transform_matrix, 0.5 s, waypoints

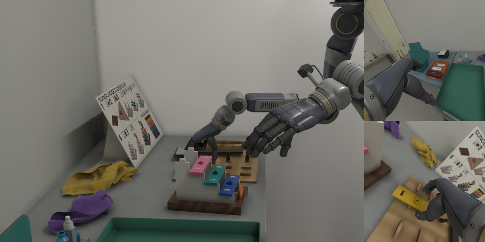R 560 -295 855, 3 -1 -100, 96 -27 3, 60, tips 15 9 124, 23 84 125, 6 85 125, -10 40 66, -21 39 59. L 512 351 1100, 46 -15 -87, -80 -49 -34, 96, tips 15 12 123, 21 -106 124, 4 -106 125, -13 -107 122, -28 -104 102. Base. Camera 791 1337 1438, -10 -96 -26, -99 11 -4
right matrix: 0.268 0.963 0.027 0.560 0.964 -0.267 -0.009 -0.295 -0.001 0.029 -1.000 0.855; gripper: 0.060; thumb: 0.015 0.009 0.124; index: 0.023 0.084 0.125; middle: 0.006 0.085 0.125; ring: -0.010 0.040 0.066; little: -0.021 0.039 0.059
left matrix: 0.379 -0.801 0.463 0.512 -0.856 -0.493 -0.152 0.351 0.350 -0.339 -0.873 1.100; gripper: 0.096; thumb: 0.015 0.012 0.123; index: 0.021 -0.106 0.124; middle: 0.004 -0.106 0.125; ring: -0.013 -0.107 0.122; little: -0.028 -0.104 0.102
base: 0.000 0.000 0.000

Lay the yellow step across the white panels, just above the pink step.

right matrix: 0.268 0.963 0.028 0.559 0.964 -0.268 -0.009 -0.294 -0.001 0.029 -1.000 0.832; gripper: 0.046; thumb: 0.015 0.017 0.124; index: 0.023 0.075 0.125; middle: 0.006 0.076 0.125
left matrix: 0.379 -0.801 0.463 0.512 -0.856 -0.494 -0.152 0.351 0.350 -0.339 -0.873 1.100
